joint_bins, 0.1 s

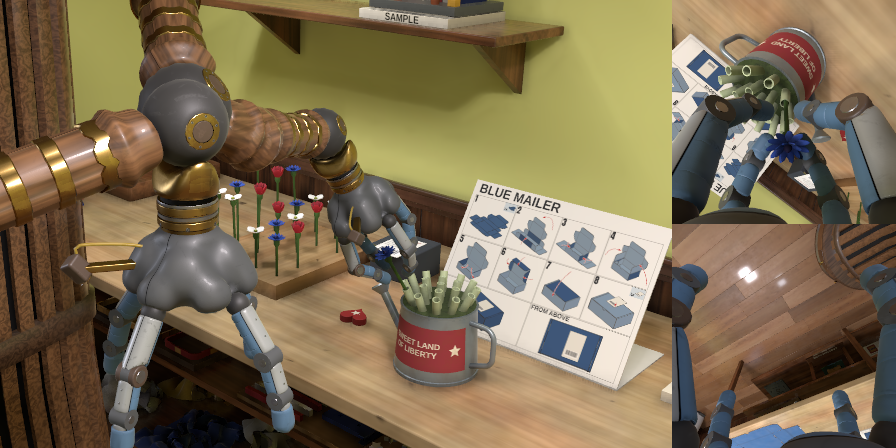R joints 66 61 -97 130 63 -103 -27, 497 -235 327, 0 0 -100, 0 100 0, 195, tips 0 -110 179, 109 0 179, 0 109 179, -109 0 179. L joints -51 69 137 137 -15 -59 -42, 404 444 211, 31 40 -86, -30 -82 -48, 38, tips 0 29 179, 28 0 179, 0 -29 179, -28 0 179. Torso joints 581. Camera 1037 -911 816, -46 82 -34, 87 49 2

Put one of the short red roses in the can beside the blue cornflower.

128 128 128 128 128 128 128 255 128 128 128 128 128 128 128 128 128 128 128 128 132 124 126 130 128 121 127 50 128 128 128 128 128 128 128 128 128 128 128 128 128
